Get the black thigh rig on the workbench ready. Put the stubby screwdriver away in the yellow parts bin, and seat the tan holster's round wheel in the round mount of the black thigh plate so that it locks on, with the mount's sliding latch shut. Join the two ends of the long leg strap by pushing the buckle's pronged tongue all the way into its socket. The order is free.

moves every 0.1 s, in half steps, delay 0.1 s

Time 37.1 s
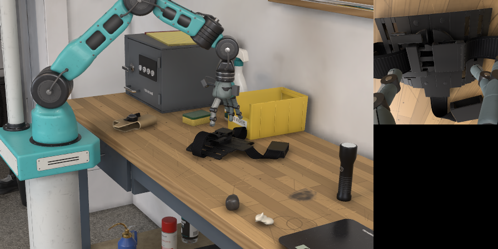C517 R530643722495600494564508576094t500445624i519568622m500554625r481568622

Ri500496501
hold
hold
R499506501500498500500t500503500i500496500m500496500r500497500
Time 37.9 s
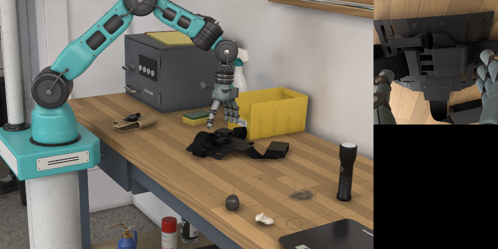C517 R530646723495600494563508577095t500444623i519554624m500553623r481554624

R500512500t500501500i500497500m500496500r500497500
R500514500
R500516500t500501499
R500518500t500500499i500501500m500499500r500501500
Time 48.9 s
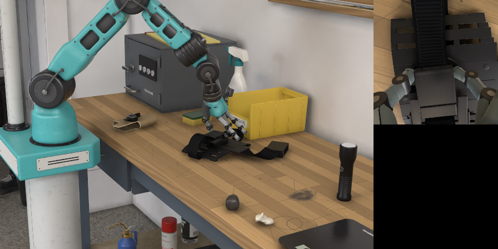C517 R528654720519596520577498436041t500469622i519584611m500524623r481584610

Rt500524493i500495504m500466485r500495504
Ri500495504r500495504
Ri500494504r500494504
hold
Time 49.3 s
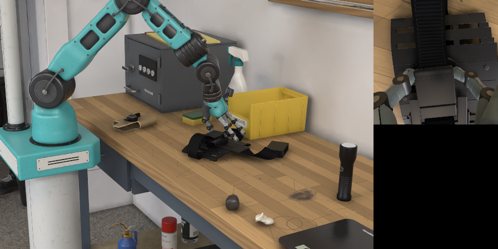C517 R528654721519596520577498436040t500470622i519578615m500524623r481578615

Ri500496502r500495503
Ri500495503r500494503
Ri500495503r500494503
hold
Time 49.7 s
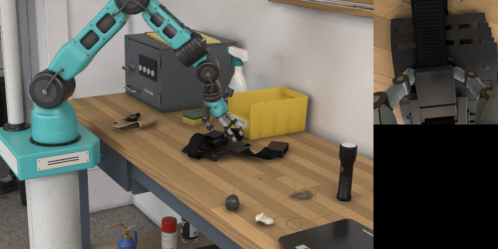C517 R528654721519596520577498436040t500470622i519571619m500524623r481570619

Ri500497501r500495502
hold
Ri500498501
R499488501499500499500i500497501
R497470503497500494500
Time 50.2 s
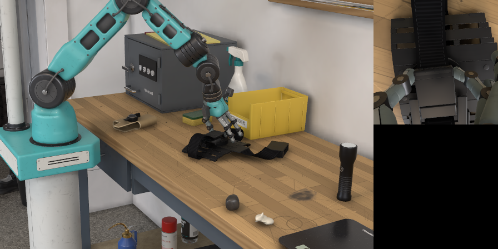C517 R528654720519596520577498436040t500470622i519568621m500524623r481566621

R486462512491500489500
R469470526484500482500
R455482538481500476500
R450492541478502474500
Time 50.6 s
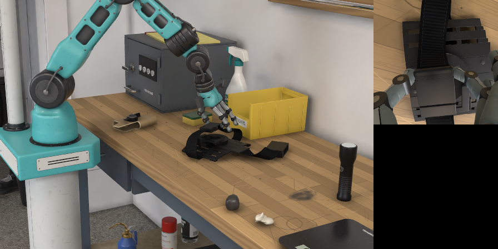C517 R523647725531594510576482437040t500470622i519565622m500524623r481566621

R450502541478502474500
R449510542477500472500
R450522538477502472500
R454530536478502474500
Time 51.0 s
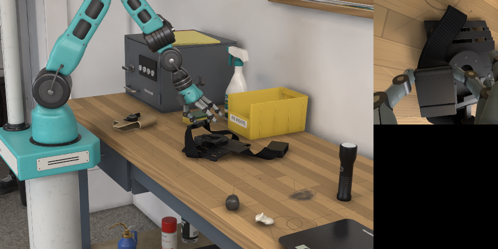C517 R512648733550586495569457442040t500470622i519565622m500524623r481566621

R458536532478502476500
R465538528480502478500
R475536520484500479500
R486534512488500486500
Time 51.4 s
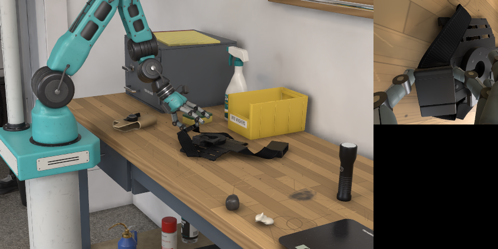C517 R505655739564575483560438450040t500470622i519565622m500524623r481566621

R493526504493500493500
hold
R499506499
hold
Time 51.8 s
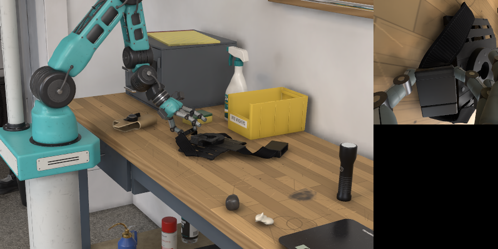C517 R505658740567572481558434452040t500471621i519565622m500526623r481566621

hold
R503500497t500511498m500481495
R504496496t500499500m500499500
R506494494m500501500
R504490496
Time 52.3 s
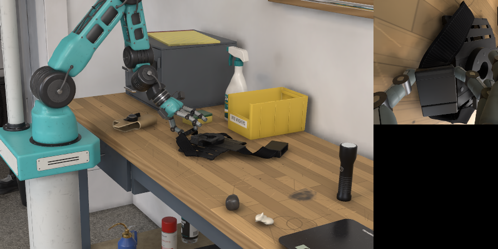C517 R505657739566573481558434452043t500469621i519565622m500527624r481566621

R501476499504500504500t500500499
R496460501512500511500t500499500i500501499m500500499r500501499
R486448509517500519500t500495500i500503499m500504500r500503499
R478444517520500525500t500490501i500510495m500510500r500509495
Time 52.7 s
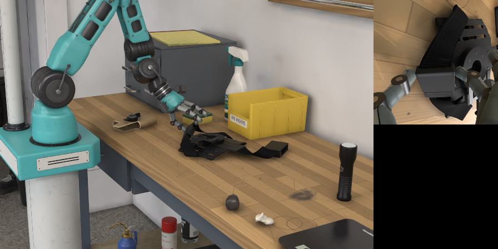C517 R504650740560579486563443447046t500468621i519566621m500529623r481567621

R468448528522500526500t500488501i500515492m500512500r500514492
R462460533523502528500t500488500i500514492m500512499
R460466536525502529500t500492500i500511492m500508500r500509494
R458470538525502529500t500496500i500505496r500507495
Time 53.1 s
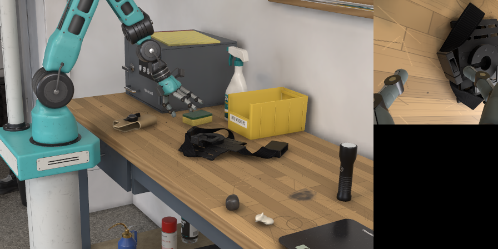C517 R496641746543590499571466438071t500456622i519582613m500542623r481580613

R456470540523502528500t500499500i500503497
R450474543523502528500i500503497r500504497
R443480551522502526500i500503497
R437490556517502522500i500502498r500501499
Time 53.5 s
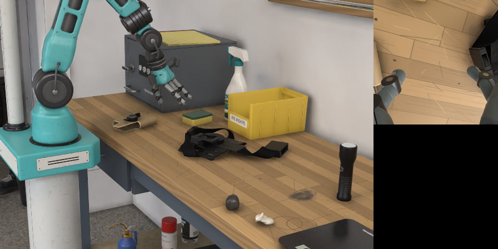C517 R485636756525596514574491433074t500456622i519582612m500544623r481586609

R433502561510500515500
R432514562504498510500
R436520561500498506500i500504496
R439520555499498504500
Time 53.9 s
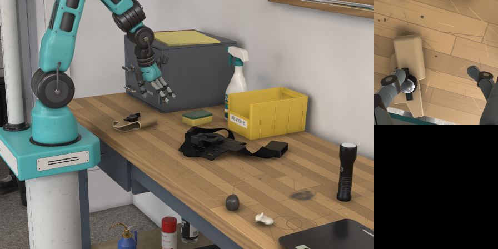C517 R473637768518597519574500433074t500456622i519581613m500544623r481586609

R454516542
R471512527499500501500
R485506513
hold
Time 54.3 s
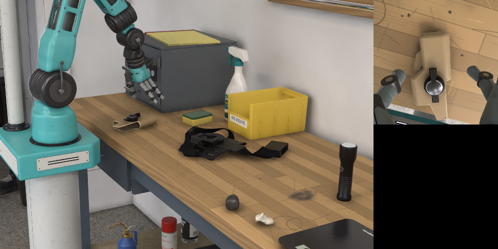C517 R464640776516597518575500434074t500455622i519582612m500544623r481586609

R500500500
hold
R501504501
R507522507
R513544515
